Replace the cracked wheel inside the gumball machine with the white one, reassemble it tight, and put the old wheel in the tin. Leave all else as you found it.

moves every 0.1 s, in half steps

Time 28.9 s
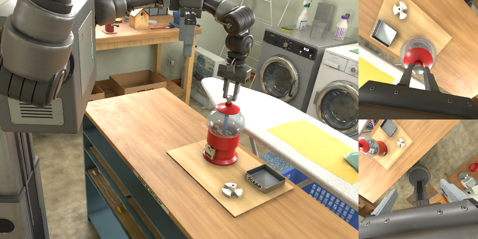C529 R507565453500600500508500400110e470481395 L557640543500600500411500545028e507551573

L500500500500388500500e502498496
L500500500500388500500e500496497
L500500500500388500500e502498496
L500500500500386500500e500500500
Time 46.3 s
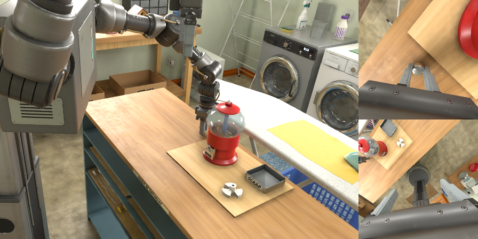C529 R507565453500600500508500400110e470481395 L542704586500600500457500410028e496592588

hold
hold
hold
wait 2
L499490498
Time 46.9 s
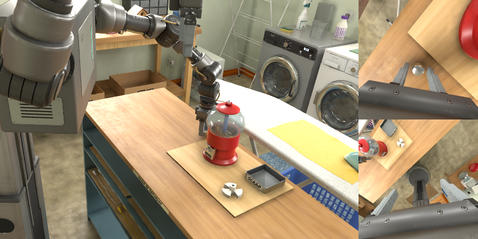C529 R507565453500600500508500400110e470481395 L542704586500600500457500410046e496592588

L499474498500502500500
L502450493500506500500
L505428483500510500500
L509412472500514500500
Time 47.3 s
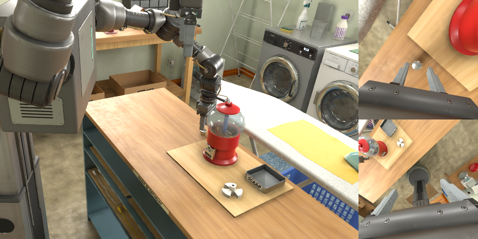C529 R507565453500600500508500400110e470481395 L543694584500600500453500412046e495585591

L510402468500516500500e508426509
L513398466500518500500
L513398466501520502500
L511400466500520503500
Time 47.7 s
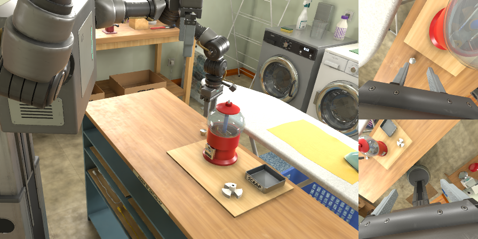C529 R507565453500600500508500400110e470481395 L545673577501600501442501419046e496569593

L512402464498520501500
L514408460498518501500
L516418456500518500500
L518432449501518502500e519452466
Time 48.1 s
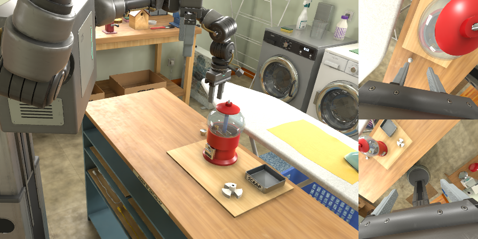C529 R507565453500600500508500400110e470481395 L548653569501600500431500428046e497558590

L520442445501516502500e521456462
L522452435500516500500
L523462433500514500497
L522470435500514500500
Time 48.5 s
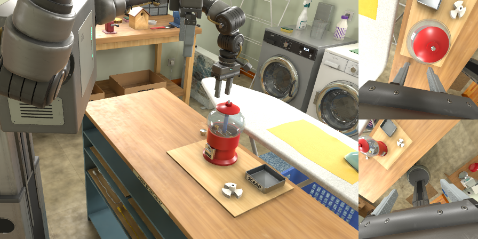C529 R507565453500600500508500400110e470481395 L553642556500600500423500436044e502550581

L521476444500512500500
L516482453498510501500
L514486463498508501500
L510490477500504500500
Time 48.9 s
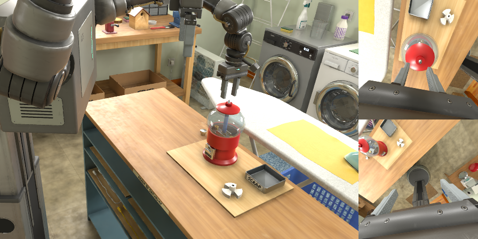C529 R507565452500600500508500400110e470481395 L557638545500600500418500443043e506548573

L506494485
L502496493500502500500
hold
L500500500
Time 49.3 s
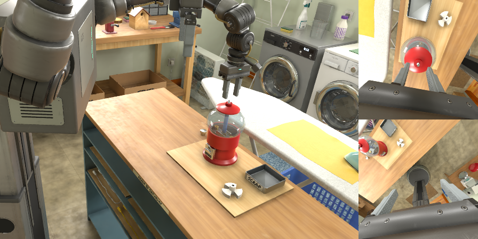C529 R507565453500600500508500400110e470481395 L558637543500600500417500444043e507548571

hold
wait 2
L500504500
L498510501
L498518501
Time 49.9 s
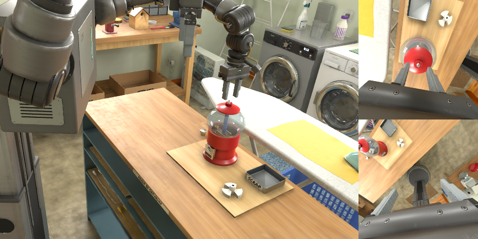C529 R507565453500600500508500400110e470481395 L557639543500600500417500444043e507548571

L500526500
L499530498
L499528498e501512502
L500520500e502506499
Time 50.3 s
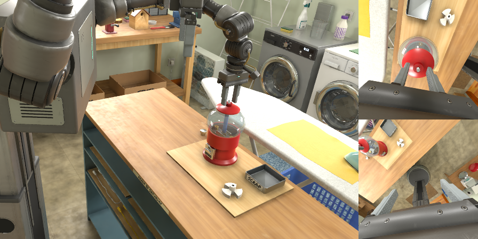C529 R507565453500600500508500400110e470481395 L557645543500600500417500444043e508552571

L500514500
hold
hold
L500500500499500498478
